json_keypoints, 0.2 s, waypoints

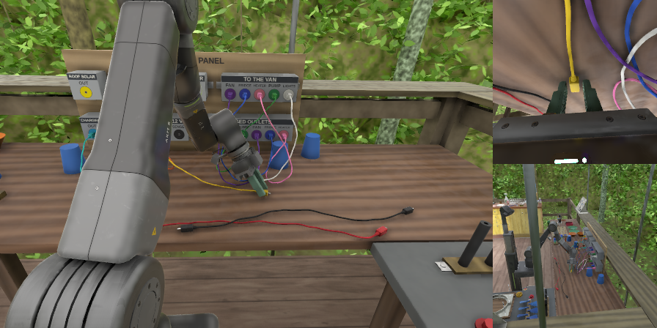R 516 -252 18, -17 -50 -85, 95 -32 0, 24. Base. Camera -136 -151 443, 89 -7 -46, -7 -100 2
{"arm": {"points": [537.3, -191.9, 120.0, 495.4, -245.0, 18.5, 537.5, -259.4, 18.4]}, "base": [0.0, 0.0, 0.000]}

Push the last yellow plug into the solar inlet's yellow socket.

{"arm": {"points": [537.2, -191.9, 120.0, 506.7, -248.9, 18.4, 526.1, -255.5, 18.4]}, "base": [0.2, 0.0, 0.000]}
